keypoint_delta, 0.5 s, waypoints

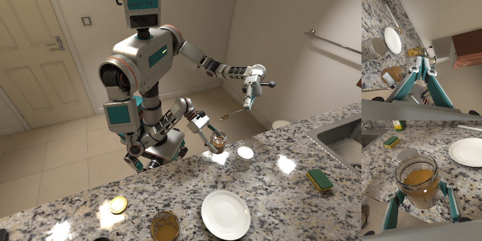R 185 717 624, 67 51 -54, -63 0 -78, 75. L 306 538 700, -41 15 -90, -48 -87 7, 2. Camera 821, 0 67 75, 100 0 0

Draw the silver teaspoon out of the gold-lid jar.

R467501434451498412420498480 L508520500498483500490476499
